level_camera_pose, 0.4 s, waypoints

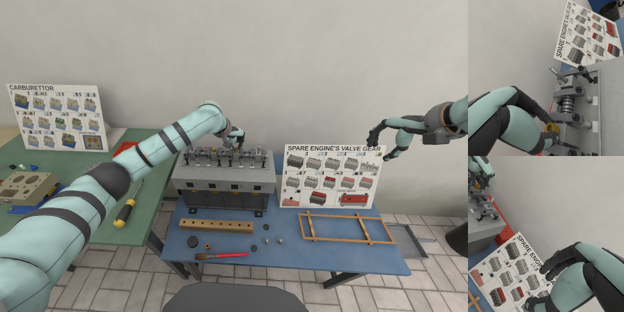R 352 300 309, 0 100 0, -15 0 99, 36, tips 12 15 104, 18 64 106, 3 63 105. L 6 456 475, -2 100 0, -72 -1 -69, 2, tips 11 -30 103, 13 -52 105, 5 -38 53. Base. Head 3 43. Camera 1467, 0 72 69, 100 0 0
R588575327500600500485500599036t500500500i500500500m500500500 L502614369498600500428499431002t500500500i500500500m500500500 B500500500 E500500

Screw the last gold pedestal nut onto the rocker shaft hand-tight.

Ri500499500m500499500 L502614369499600500400499502000t504489496i503517494m500500501 E500501
